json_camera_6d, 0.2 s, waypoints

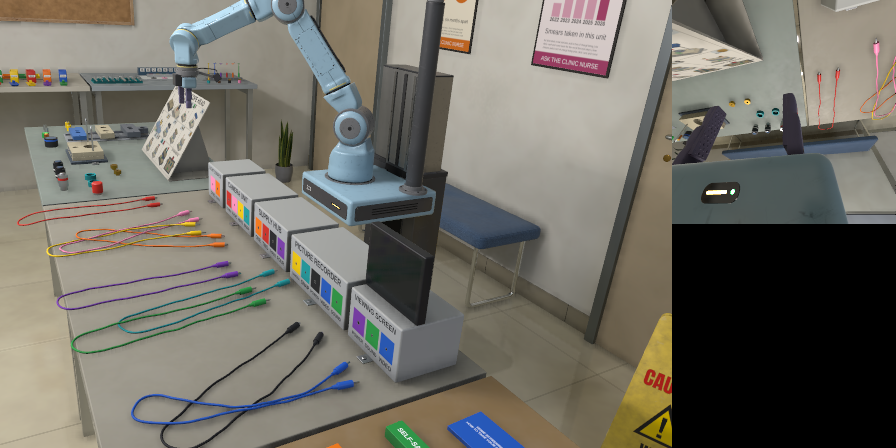R -468 -380 1831, -7 93 37, 49 35 -80, 72. Base. Camera 630, 7 -93 -37
{"arm": {"position": [-0.468, -0.380, 1.831], "rotation": [0.871, -0.126, 0.475, 0.487, 0.352, -0.799], "gripper": 0.072}, "base": [0.000, 0.000, 0.000]}

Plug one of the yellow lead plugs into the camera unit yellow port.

{"arm": {"position": [-0.468, -0.380, 1.831], "rotation": [0.871, -0.125, 0.475, 0.487, 0.352, -0.799], "gripper": 0.072}, "base": [0.000, 0.040, 0.000]}
